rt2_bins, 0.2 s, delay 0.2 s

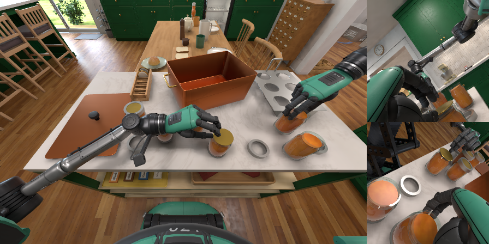R 428 -388 107, -1 0 -100, -27 96 0, 54, tips 15 12 125, 24 81 125, 6 81 125, -10 42 56, -22 41 51. L 341 -85 115, 0 -84 -55, 0 55 -84, 11, tips 15 -34 124, 24 -60 125, 6 -60 125, -10 -40 66, -21 -39 60. Base. Head 0 43. Camera 151 0 415, 61 0 -79, 0 -100 0

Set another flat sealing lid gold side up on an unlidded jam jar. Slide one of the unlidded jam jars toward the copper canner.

0 128 128 128 128 128 128 150 128 128 128 128 128 128 128 128 128 128 128 128 128 128 128 128 135 129 128 128 128 180 128 132 128 128 124 128 128 124 128 128 128 128 128 128 128 128 128 128 128 128
